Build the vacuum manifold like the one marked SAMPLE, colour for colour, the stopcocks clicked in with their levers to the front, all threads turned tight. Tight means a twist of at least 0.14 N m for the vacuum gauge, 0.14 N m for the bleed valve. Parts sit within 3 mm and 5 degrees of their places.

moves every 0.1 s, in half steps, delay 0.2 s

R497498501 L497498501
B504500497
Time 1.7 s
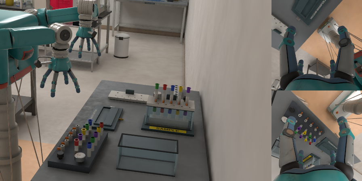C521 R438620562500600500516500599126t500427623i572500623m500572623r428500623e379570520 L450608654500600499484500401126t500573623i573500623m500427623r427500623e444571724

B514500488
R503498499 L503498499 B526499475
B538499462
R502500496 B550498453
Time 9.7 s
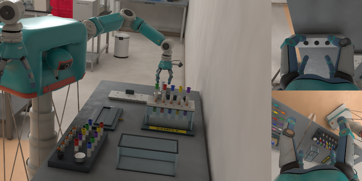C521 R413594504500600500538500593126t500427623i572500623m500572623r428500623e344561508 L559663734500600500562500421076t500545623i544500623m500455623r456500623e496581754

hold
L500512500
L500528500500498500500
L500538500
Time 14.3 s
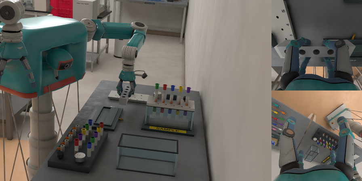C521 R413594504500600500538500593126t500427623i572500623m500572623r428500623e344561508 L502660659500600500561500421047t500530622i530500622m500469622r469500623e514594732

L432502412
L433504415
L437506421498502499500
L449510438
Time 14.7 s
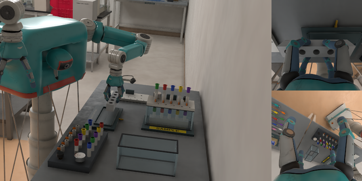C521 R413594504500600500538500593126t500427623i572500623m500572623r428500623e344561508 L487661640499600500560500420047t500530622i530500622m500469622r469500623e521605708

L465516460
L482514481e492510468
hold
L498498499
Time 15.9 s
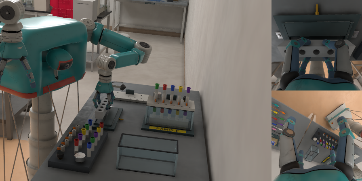C521 R413594504500600500538500593126t500427623i572500623m500572623r428500623e344561508 L478665628500600499560499420047t500530622i530500622m500469622r469500623e520611687

L501518498m499537480
L500514500m499537480
L500510500m499537480
L497506501m499537480
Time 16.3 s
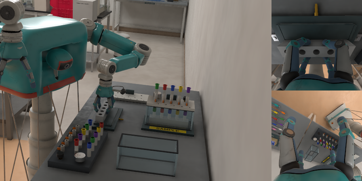C521 R413594504500600500538500593126t500427623i572500623m500572623r428500623e344561508 L478670627499600500561501420047t500530622i530500622m500469622r469500623e519614687

Lm499537480
Lm498537480
Lm498537480
Lm498537480
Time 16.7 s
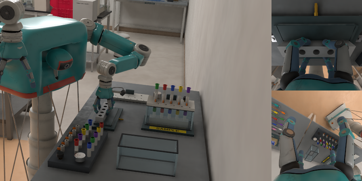C521 R413594504500600500538500593126t500427623i572500623m500572623r428500623e344561508 L478672627499600500561500420047t500529622i530500622m500469622r469500623e518615687

Lm498537480
L500500500t500479491i471500487m499529487r530500486
Lt500493498i489500497m499511497r511500497
L499500502500498500500t500501500i501500500m500499500r499500500
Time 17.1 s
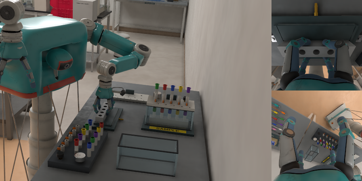C521 R413594504500600500538500593126t500427623i572500623m500572623r428500623e344561508 L478672627500600500561500420047t500529622i530500622m500469622r469500623e518615687

Lt500502500i502500500m500498500r498500500
L500500500502500501500t500503500i503500500m500497500r497500500
Lt500504500i503500500m500497500r497500500
Lt500509500i509500500m500491500r492500500
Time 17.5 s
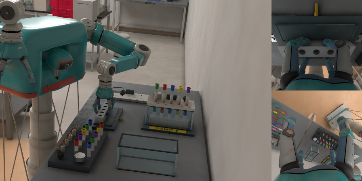C521 R413594504500600500538500593126t500427623i572500623m500572623r428500623e344561508 L478672627500600500561500421052t500532623i532500623m500467623r466500623e518615687

Lt500509500i510500500m500490500r491500500
L499496502t500506500i507500500m500494500r494500500
L499484502m500498500r498500500
L500470500
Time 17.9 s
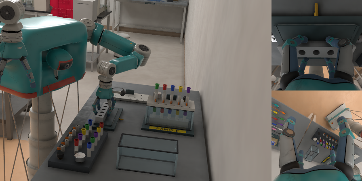C521 R413594504500600500538500593126t500427623i572500623m500572623r428500623e344561508 L478672627499600501561501421069t500541623i540500623m500458623r459500623e518615687

L500462500
L500460500
L500466500
L497476501
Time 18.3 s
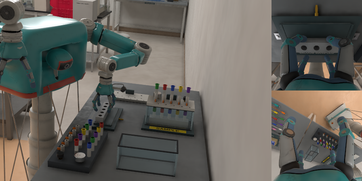C521 R413594504500600500538500593126t500427623i572500623m500572623r428500623e344561508 L478666627499600500561501421071t500542623i542500623m500458623r458500623e519613687

L497486501
hold
hold
hold
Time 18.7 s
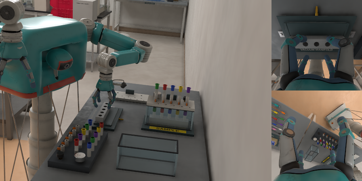C521 R413594504500600500538500593126t500427623i572500623m500572623r428500623e344561508 L478662627499600500561501421071t500542623i542500623m500458623r458500623e520610686

B500500504
B499500514
B498500531
L498498504 B496500546
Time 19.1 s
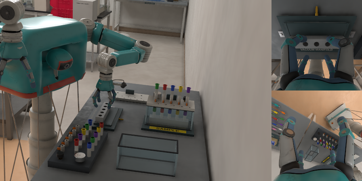C521 R414594504500600500537500593126t500427623i572500623m500572623r428500623e344561508 L478662627499600500561501421071t500542623i542500623m500458623r458500623e520610686

R502498501 B495502558
L502498501 B495503567
B496504573
B495505574
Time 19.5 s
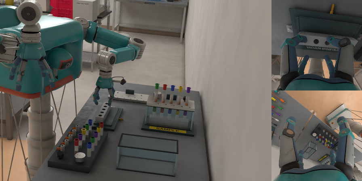C521 R430594507500600500525500597126t500427623i572500623m500572623r428500623e357561502 L477662638499600500571501430071t500542623i542500623m500458623r458500623e512610699

B495507572
R499496502 B495510566
B496512557
R500498500 B497513543
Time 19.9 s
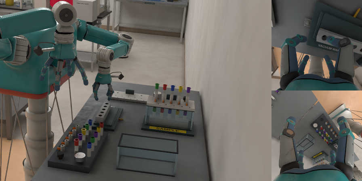C521 R453594514500600500505500600126t500427623i572500623m500572623r428500623e383561495 L474662652499600500584501445071t500542623i542500623m500458623r458500623e496610719

B498515527
hold
R495498498
R492496499 L496496498
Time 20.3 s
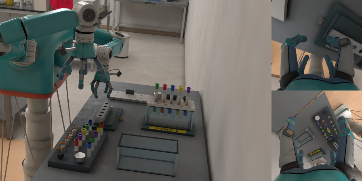C521 R466594520500600500495500600126t500427623i572500623m500572623r428500623e401561494 L472662659499600500589501454071t500542623i542500623m500458623r458500623e485610730

hold
hold
hold
hold
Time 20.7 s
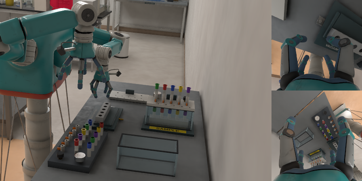C521 R465594520500600500495500600126t500427623i572500623m500572623r428500623e400561494 L472662658499600500589501454071t500542623i542500623m500458623r458500623e484610730

hold
hold
L499498502
R498504504500492500500t500507500i494500500m500494500r506500500 L500492504 B500500500
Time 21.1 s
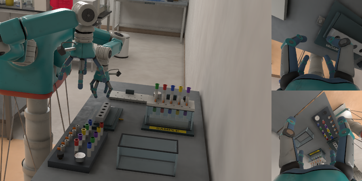C521 R465594520500600500495500600126t500427623i572500623m500572623r428500623e400561494 L472662659499600500589501454071t500542623i542500623m500458623r458500623e484610730

R501524512500472500500t500512500i488500500m500488500r512500500 L501476513
R504544520500452500500t500511500i489500500m500489500r511500500 L503462528
R507558523500438500500t500509499i490500499m500490499r510500499 L504450544
R508564526500430500500t500506500i490500500m500490500r510500500 L509442557
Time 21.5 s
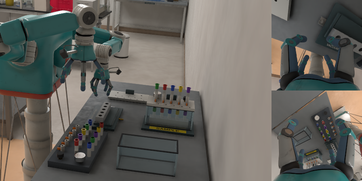C521 R465598522500600500481500598114t500436624i564500624m500564624r436500624e400562494 L472659661499600500589501454071t500542623i542500623m500458623r458500623e484608731

R507566527500428500500t500505500i489500500m500489500r511500500 L512436571
R507566529500428500500t500505500i488500500m500488500r512500500 L512432580
R508568530500426500500t500506500i489500500m500489500r511500500 L511430582
R509566528501426498500t500507500i489500500m500489500r511500500 L511430582
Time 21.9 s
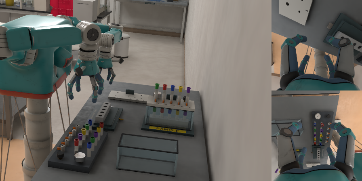C521 R467612527500600500435500576094t500444623i552500623m500552623r448500623e403563493 L474647674499600500589500454071t500542623i542500623m500458623r458500623e480599744

R509566528501426498500t500508500i488500500m500488500r512500500 L511430582
R507566527500426500500t500509500i488500500m500488500r512500500 L511430582
R509568528500426500500t500509500i488500500m500488500r512500500 L513432583
R509568528500426500500t500511500i487500500m500487500r513500500e536522499 L514432581500500500500
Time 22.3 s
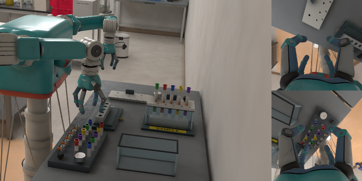C521 R470627533500600500405500531073t500453623i539500623m500539623r461500623e409567493 L477632692499600500589500454071t500542623i542500623m500458623r458500623e468587761

R509566528500428500500t500512500i487500500m500487500r513500500e540522503 L514430581
R509566528500428500500t500512500i494500500m500494500r506500500 L513430583
R508566526502428501500t500513500i495500500m500495500r505500500 L511432582
R506560520502438501500t500507499i495500498m500495498r505500498 L512430580
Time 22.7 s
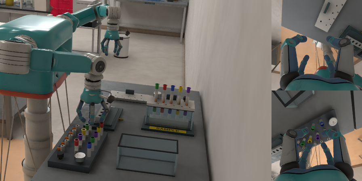C521 R472642539500600500403500478046t500466623i525500624m500525624r475500624e417572493 L480617709500600500589500454071t500542623i542500623m500458623r458500623e451575773

R503544512501460498500t500514494i476500489m500476489r524500489 L512430580
R501528507501480498500t500504500i499500500m500499500r501500500 L514432581501500498500
Rt500511496i486500493m500486493r514500493 L511440577
R499502502t500498503i511500505m500511505r489500505 L510450566
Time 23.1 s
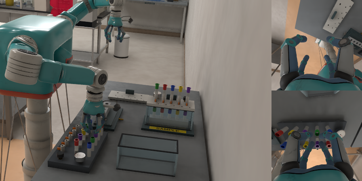C521 R473654543500600500418500443019t500480621i512500619m500512619r488500619e424579493 L482603727500600500589500454071t500542623i542500623m500458623r458500623e435568778

R500498500 L507472547
Ri511500504m500511504r489500504 L505488528
L501496513
Rt500499500
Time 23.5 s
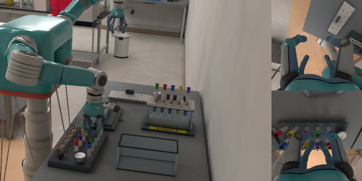C521 R473655544500600501419500442024t500480623i518500623m500518623r482500623e425580493 L484595739500600500589500454071t500542623i542500623m500458623r458500623e428564779

hold
hold
hold
R499520497498500499500
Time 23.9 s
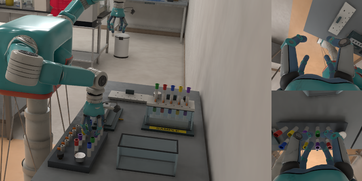C521 R473655543500600501419500442029t500479623i521500623m500521623r479500623e425580493 L484595740500600500589500454071t500542623i542500623m500458623r458500623e427564779

R500542496 L497498501
R500546496
R498534499
R497518501
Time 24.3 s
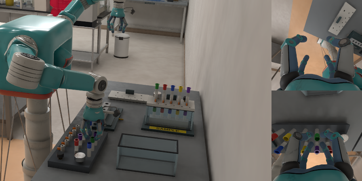C521 R473661543500600500419500442029t500479623i521500623m500521623r479500623e425582494 L484595740500600500589500454071t500542623i542500623m500458623r458500623e427564779

hold
R500498500
hold
Rt500504500i497500500m500496500r504500500
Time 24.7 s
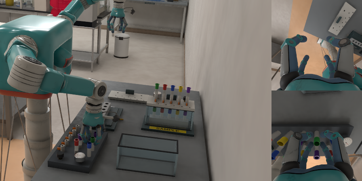C521 R473665543500600500419500442029t500479623i521500623m500521623r479500623e426585494 L484595740500600500589500454071t500542623i542500623m500458623r458500623e427564779

Rt500505500i496500500
Ri496500500m500496500r504500500
Rt500505500i496500500m500495500r505500500
Rt500505500i495500500
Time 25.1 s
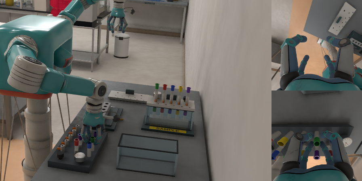C521 R474664543500600500419500442023t500483623i519500623m500519623r481500623e426585494 L484595740500600500589500454071t500542623i542500623m500458623r458500623e427564779

Rt500505500m500495500r505500500
Rt500505500i495500500m500495500r505500500
Rt500500499i495500500m500499500r505500500
Rt500499500i495500500r501500500
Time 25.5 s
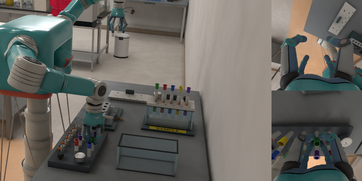C521 R474664543500600500419500442014t500487623i514500623m500515623r486500623e426585494 L484595740500600500589500454071t500542623i542500623m500458623r458500623e427564779

Rt500506497i493500496m500491496r507500496
Rt500512495i486500492m500484492r515500492
Rt500513493i484500489m500481489r518500489
R498494499t500510495i487500492m500485492r514500492
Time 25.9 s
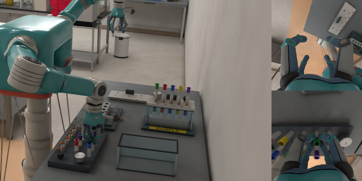C521 R474664543500600500419500442012t500488623i512500623m500514623r487500623e426585494 L484595740500600500589500454071t500542623i542500623m500458623r458500623e427564779

R498478499t500509495i488500493
R499456502
R500432504
R501416512
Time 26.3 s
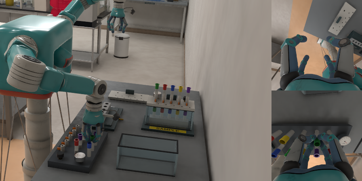C521 R473662543500600500419500442011t500489623i512500622m500514623r488500623e426584494 L484595740500600500589500454071t500542623i542500623m500458623r458500623e427564779

R503404528
R503404547e521468512
R506430575e555480525
R507460595
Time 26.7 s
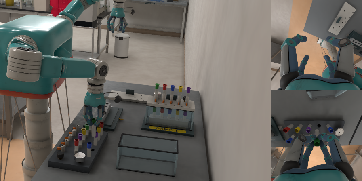C521 R474644547500600500419500442011t500489623i512500622m500514623r488500623e425577494 L484595740500600500589500454071t500542623i542500623m500458623r458500623e427564779

R509488607
R507504611500498500500
R507514611
R507516611
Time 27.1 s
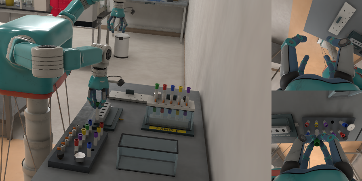C521 R475637567500600499419500442011t500489623i512500622m500514623r488500623e440576501 L484595740500600500589500454071t500542623i542500623m500458623r458500623e427564779

R509516612i489501494m500484492r514501493e587520585
R509514612502498501500e578516594
R509514612e569516599
R507514611e559516603
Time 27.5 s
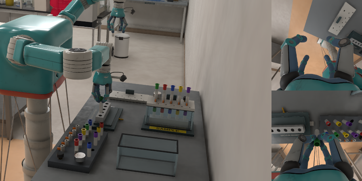C521 R477640591500600499419500441011t500489623i512500623m500514623r488500623e460581518 L484594740500600500589500454071t500542623i542500623m500458623r458500623e427564779

R507514611
R507514611
R507514611501498498500i489501494m500484491r514501492
R508514609i489501494r514501492
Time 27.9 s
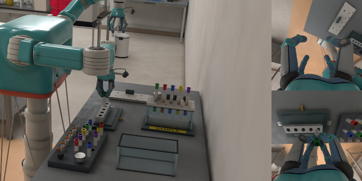C521 R479644615499600500420499440011t500489623i512500623m500514623r488500623e473584540 L484595740500600500589500454071t500542623i542500623m500458623r458500623e427564779

R507516602i489501494r514501492
R505518590i489501494r514501492
R504520565t500510494i488501494r514501492
R503520537i488502494m500483490r514501492
